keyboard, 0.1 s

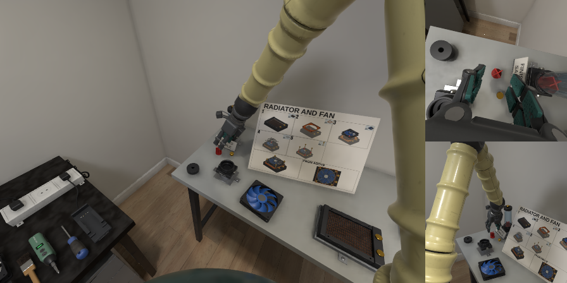R 48 489 595, -31 92 23, 62 1 78, 54. Base. Camera 587, 0 64 77, 100 0 0

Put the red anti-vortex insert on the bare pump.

> a2 f10 w3
